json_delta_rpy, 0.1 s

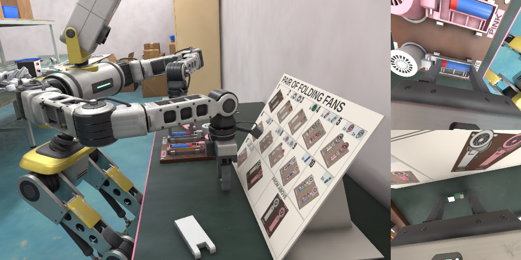R 549 -161 767, 0 0 -100, 40 -92 0, 52. L 340 87 802, 0 0 -100, -93 -36 0, 64. Base. Camera 707 -847 1155, -30 89 -33, 95 30 -5

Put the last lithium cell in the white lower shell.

{"right": {"grip": 0.25}, "left": {"grip": 0.71}}
